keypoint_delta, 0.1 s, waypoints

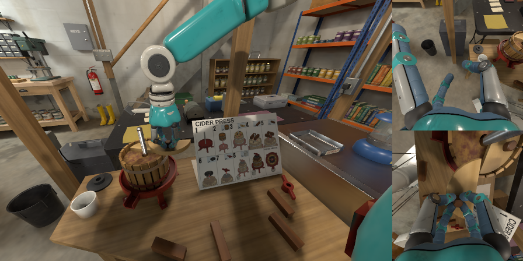R -84 230 323, -1 100 5, 66 -3 75, 13, tips 0 -13 123, 14 0 123, 0 13 123, -12 0 123. L -536 100 17, -22 59 78, 57 -57 59, 27, tips 0 20 123, 96 0 109, 0 -21 123, -96 0 109. Base. Head -36 30. Camera 1230, 0 50 87, 100 0 0

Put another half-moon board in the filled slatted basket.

R410500500506500512494500488t500509496i487500493m500486492r513500493 L500500500501500499501499500t500499500i500500500m500500500r500500500 B500500500 E501500
